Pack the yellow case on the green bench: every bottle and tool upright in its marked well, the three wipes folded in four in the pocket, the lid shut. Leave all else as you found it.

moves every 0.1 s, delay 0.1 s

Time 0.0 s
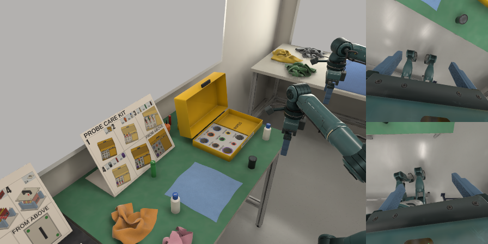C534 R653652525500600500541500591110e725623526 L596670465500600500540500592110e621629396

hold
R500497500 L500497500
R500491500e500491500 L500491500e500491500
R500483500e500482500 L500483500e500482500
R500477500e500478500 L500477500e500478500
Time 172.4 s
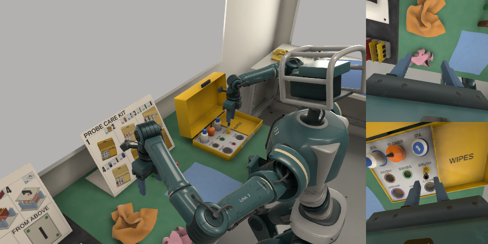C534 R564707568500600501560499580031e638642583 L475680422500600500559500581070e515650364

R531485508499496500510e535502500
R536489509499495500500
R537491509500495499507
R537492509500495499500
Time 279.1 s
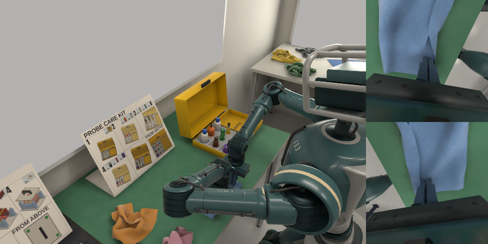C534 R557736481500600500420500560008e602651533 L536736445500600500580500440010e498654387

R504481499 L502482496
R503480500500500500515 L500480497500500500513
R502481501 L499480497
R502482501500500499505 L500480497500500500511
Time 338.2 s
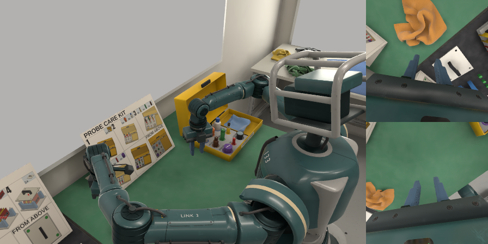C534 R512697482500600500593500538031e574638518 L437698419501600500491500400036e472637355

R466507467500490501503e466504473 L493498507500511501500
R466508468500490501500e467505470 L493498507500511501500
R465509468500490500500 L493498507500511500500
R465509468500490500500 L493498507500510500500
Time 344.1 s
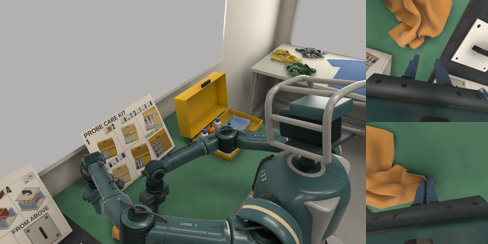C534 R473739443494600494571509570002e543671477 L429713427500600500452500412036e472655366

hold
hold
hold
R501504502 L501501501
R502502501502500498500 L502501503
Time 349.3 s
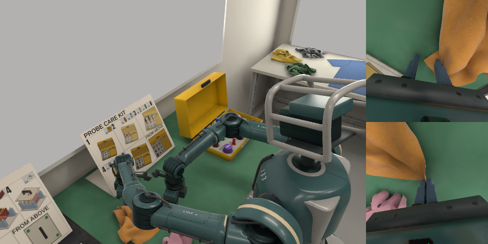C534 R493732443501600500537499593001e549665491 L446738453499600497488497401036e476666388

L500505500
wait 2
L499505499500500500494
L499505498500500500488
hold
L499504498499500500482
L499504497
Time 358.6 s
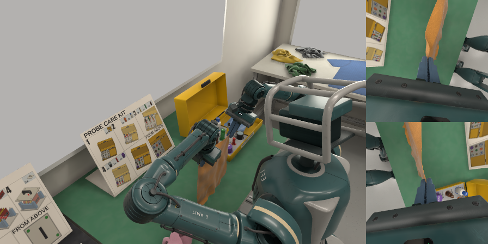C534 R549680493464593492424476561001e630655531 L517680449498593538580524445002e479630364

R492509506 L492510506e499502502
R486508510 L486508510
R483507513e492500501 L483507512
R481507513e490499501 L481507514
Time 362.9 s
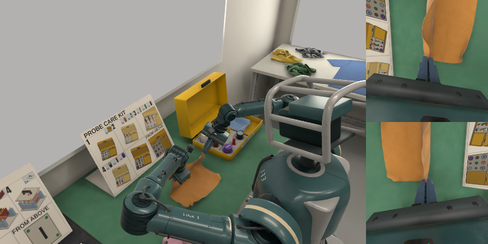C534 R526713506457590493416463540001e621667532 L494713462494590543562537431002e473648369

R508510491503493503500 L508511492502507504500
R508511491504494504500 L508512492502507505500
R508512491504494504500 L508511492502506505500
R508512492504493503500 L508511492502506505500
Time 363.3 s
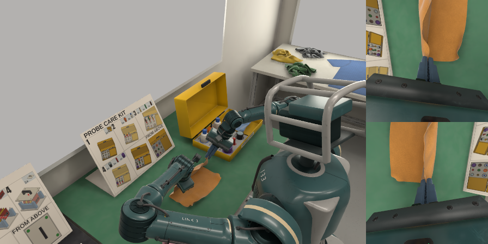C534 R530718502453588494415457529001e625669531 L498718458493588547552544426002e473650366

R508512493504493503500 L508513493502507505500
R508513493504493504500 L508514493502507505500
R508514493504493504500 L508514493502507506500
R508514493505494504500 L508514493502506506500
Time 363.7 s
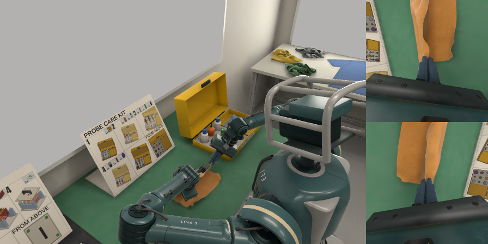C534 R533723499449586494415451516001e630671531 L502724455491586551540550423002e472654365

R509514493505494503500 L509514493502506506500
R509514492505493503500 L509515493501507506500
R509513493505493503500 L509514493501507506500e499506501
R509513493504494503500 L510514493501506505500
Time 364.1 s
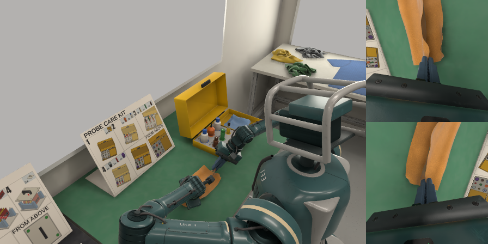C534 R537730495446584496416446504001e634673530 L505730452488584554527555421002e472658365

R508512494504495503500 L509512494501505505500
R507510495503496502500 L507510495501504504500
R504507496502497501500 L504506497501503503500
R502504498 L503504497
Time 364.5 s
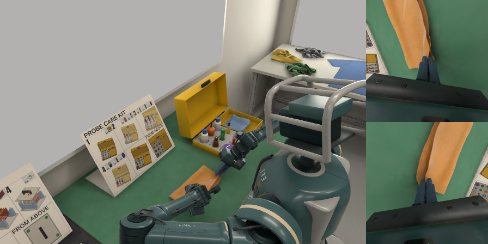C534 R540734493443582497418443496001e636674529 L509734450487582556519557420002e472661365

R501502499501499501500
L500501500
R500500500500500500500
hold
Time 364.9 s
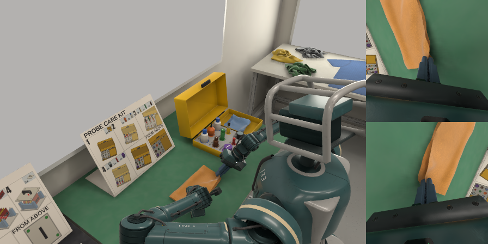C534 R541735493443582497418443495001e637674529 L509735449487582556519557420002e472662365

hold
R501500500500500499510 L500500499499500500510
R502500500500500497509 L500500498497500499500
R503501500501500494500 L501500496494500499500
R505502502501500491510 L501501494491500498510
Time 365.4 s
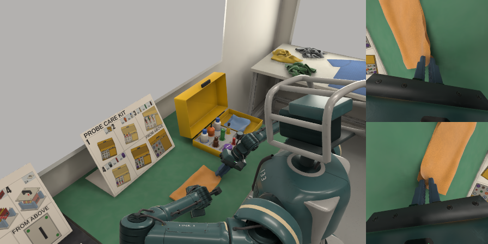C534 R541735493446584497416446495010e635674529 L509735449487584553519555418012e472660367

R506502502501500488500 L501502493487500497500
R508502502502500485519 L502502492485500497510
R509502502502500484500 L502502491484500496500
R509502501501500484503 L502502490484500496503
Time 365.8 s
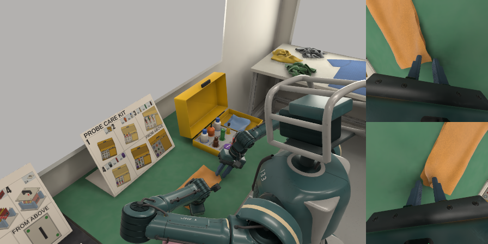C534 R544735493463593498407463494030e628673531 L510735445491593535521536409030e473653372

R511502501501500486500 L503501489487500497500
R513500502501500488500 L504500488489500497500
R512495501501500490500 L503494489491500498500
R509489501501500492500 L502487492493500498500e503487501
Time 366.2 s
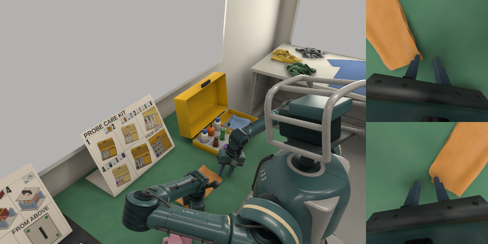C534 R549735494483598499402483494032e623672531 L511735440496599517522517404033e474650376

R505484501501501495500e494491501 L501482494495500499500
R501482501500502497500e495489501 L500479495496500499500
R498486501500507498500 L497475493497500499500
R497492502500513498500 L494473491497500499500
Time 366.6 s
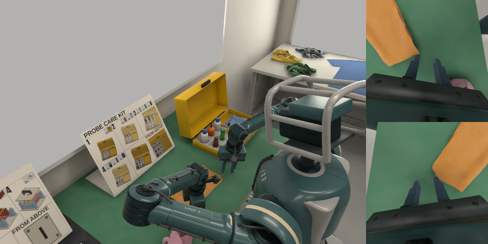C534 R551728494489599500401489496032e621669532 L511727438498600510522510403033e475643373

R496495502499516498500 L494472489496500499500
R496495502499516499500 L493472488496500499500
R496496502499516499500 L492474486496500500500
R495496502499517499500 L490477482496500499500
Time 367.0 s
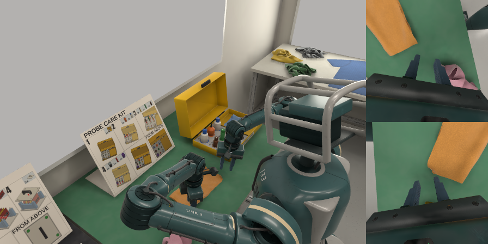C534 R549726495492600501402492520032e618668532 L508714433499600504523505403033e476638365

R494496502499517498500 L489479479497500499500
R494496502500517498500 L487483477498500500500e504494472
R494496502500516499500 L486487476e505497471
R495496502499516499500 L486490474e505502468
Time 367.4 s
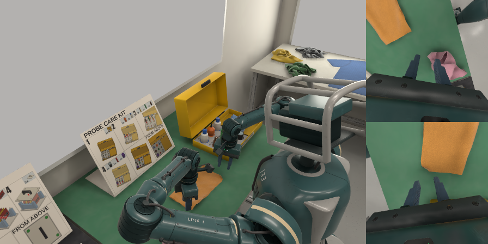C534 R547724496495600502411495545032e614668532 L503706423500600501522501403033e477636353

R495496502499517499500 L486493473
R495497502500515499500 L487495474
R497498501500509499500 L492497484
hold
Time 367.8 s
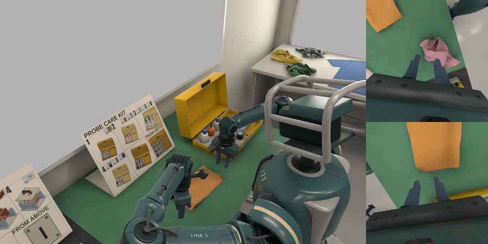C534 R545723496497600502423497564032e611668532 L497703412500600501522501403033e479639339

L500500500499500500500
hold
R500500500500501500500 L499500498
R498499501500507500500 L494498489
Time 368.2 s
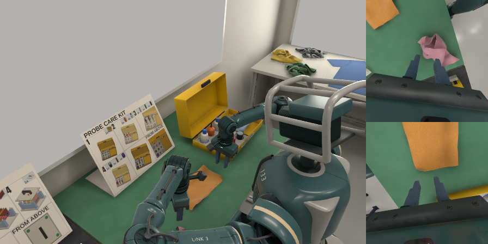C534 R544723497497600502424497565032e611668532 L497703412500600500522500403033e479639339

R496498502499513499500 L488496478
R495498501499516499500e495496500 L485495473
R495498501499517499500 L485495472
R496499501500517499500 L486495473
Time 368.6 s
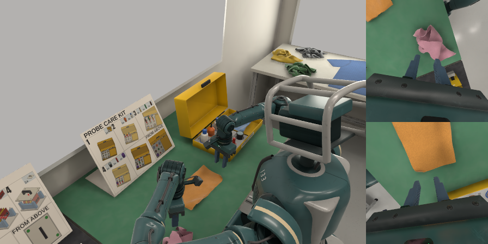C534 R543722497499600501438499579032e609667532 L492701402500600501522501403033e483644326

R496499502500517499503 L487495474
R496499502499517499500 L489496478
R496500501499516500500 L491497483
R495500501500516501500 L494498488
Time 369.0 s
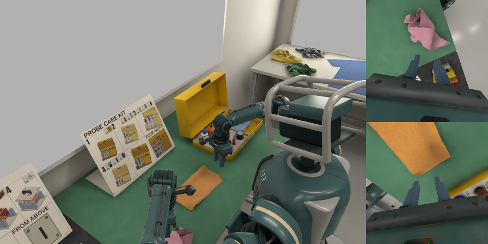C534 R541721498501600500461500592035e607667531 L487699392500600501522501402033e488650316

R495500501500517501500 L496499493
R496501501500517500500 L498499497
R497501501500516500503
R496501500500516500500 L500500500
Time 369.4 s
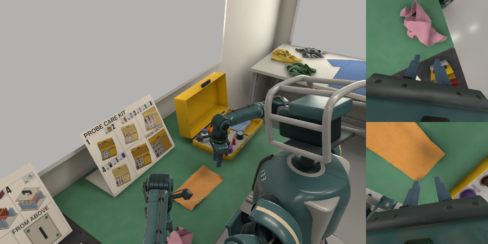C534 R539722498500600500485500599035e606668531 L485699389500600501522500402033e489651315

R496502500500517500500
R496503500500516500500
R497502501500516501500
R497502501500517501500e499499500
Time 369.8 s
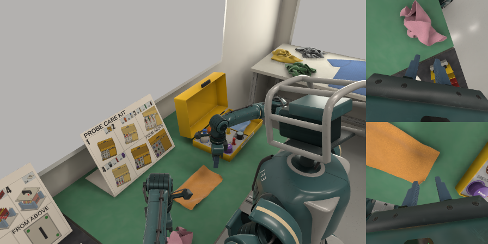C534 R537723498501600500511500599038e604669531 L485699389500600500522500403033e489651315

R497502501500516500503
R496502500500516500500
R496503500500516500500
R497503500500516500500
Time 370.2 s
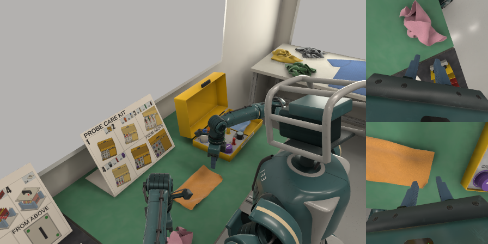C534 R536724499501600500536500593041e603669531 L485699389500600500522500403033e489651315

R497502500500515501500
R497502501500513501500
R498502501500510500500
R499501500500507500500
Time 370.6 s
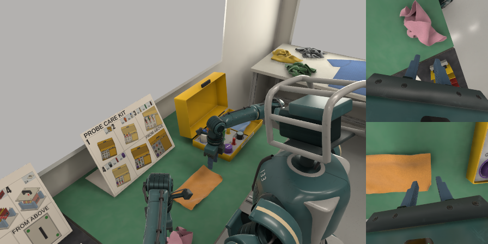C534 R535725499500600500555500583041e602670530 L485699389500600500522500403033e489651315

R499500500500504500500
R500500500500502500500
hold
hold
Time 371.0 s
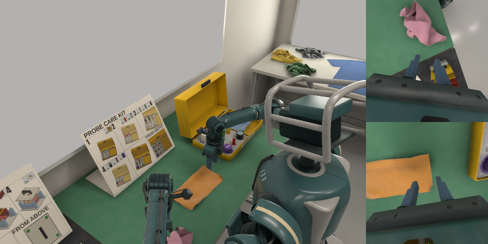C534 R534725499500600500560500580041e602670530 L485699389500600500522500403033e489651315

hold
R500502500
R500503500
R500506500
R500509499499500501500
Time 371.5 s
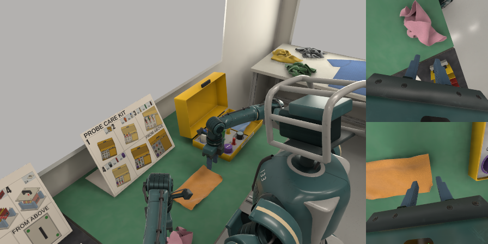C534 R535726499500600500560500580041e602671530 L485699389500600500522500403033e489651315

R500512499
R500515499498500501500e502502500
R500516499498500501500e503504500
R500516500498500502500
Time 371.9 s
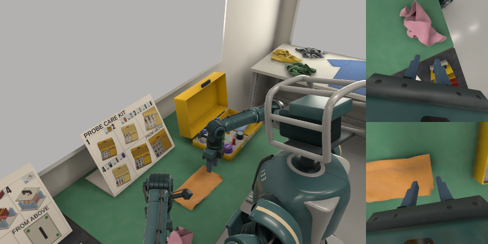C534 R535732498499600498560502580041e603673530 L485699389500600500522500403033e489651315

R500514500
R500510499
R500507499
R500506500
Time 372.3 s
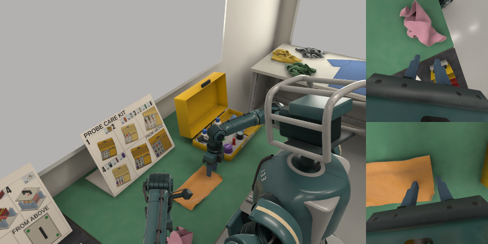C534 R535737498497600497560504580041e604675530 L485699389500600500522500403033e489651315

R500505500
R500504500
R500504500
R500505500
hold
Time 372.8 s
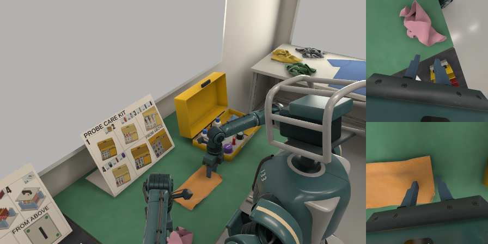C534 R535738498498600497560503580041e604676530 L485699389500600500522500403033e489651315

hold
R500505500499499500496
R499505499
R498505498499500501495
R498505497
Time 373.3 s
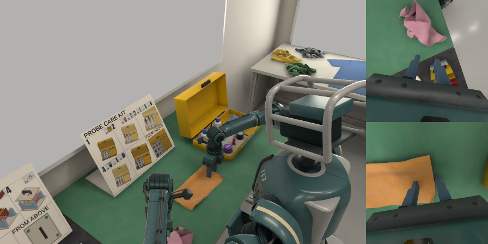C534 R535738498498600497559504580035e604676530 L485699389500600500522500403033e489651315

R498505496499500501494
R497505496
R498505496499500501495
R497505496
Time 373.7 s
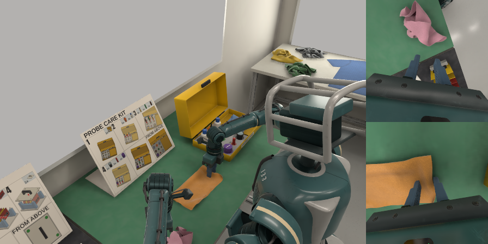C534 R534738498497600497559504580026e603676530 L485699389500600500522500403033e489651315

R498505496499500501495
R497505495498500501500
R498505495498500501495
R497505495
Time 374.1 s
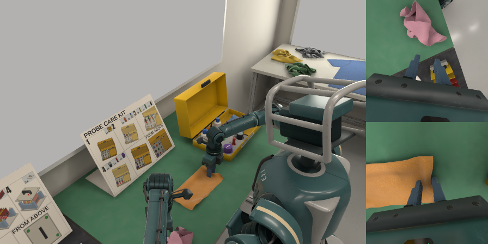C534 R534738497497600496560505580020e603676530 L485698389500600500522500403033e489651315

R497505495498500501495
hold
R498505496498500501496
R498505495
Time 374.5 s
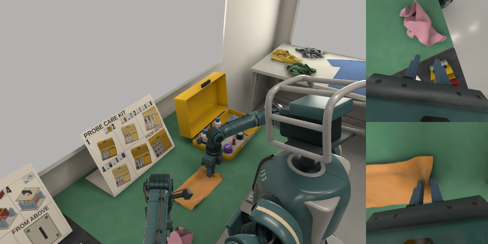C534 R533738497496600495560506580014e603676530 L485698389500600500522500403033e489651315

R498505495498499501493
R497505494496499502493
R499505497496500502500
R499505496496500503500
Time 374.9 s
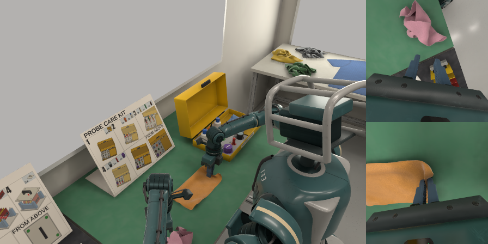C534 R532738496494599492559510580005e604677530 L485698389500600500522500403033e489651315

R498505496497500502500
R498505496498500501500
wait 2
R498504496
R499502496499500500500
